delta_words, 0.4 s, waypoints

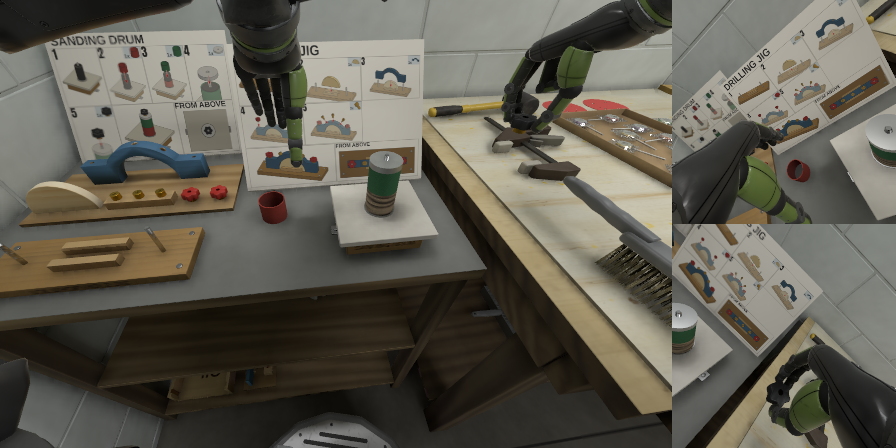R 287 156 386, 0 100 -1, -31 1 95, 27, tips 15 25 124, 24 68 126, 6 66 125, -10 42 56, -22 42 51. L -63 168 348, 0 100 0, 20 0 -98, 96, tips 15 12 123, 21 -106 124, 4 -106 125, -13 -107 122, -28 -104 102. Base. Head 7 45. Camera 320, 0 70 71, 100 0 0

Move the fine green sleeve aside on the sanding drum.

R right 84 up 4 away 7 cw 10 close 15t502515496i499491498m500494498r500499500l501499500 L right 87 down 6 away 13 ccw 1 B500500500
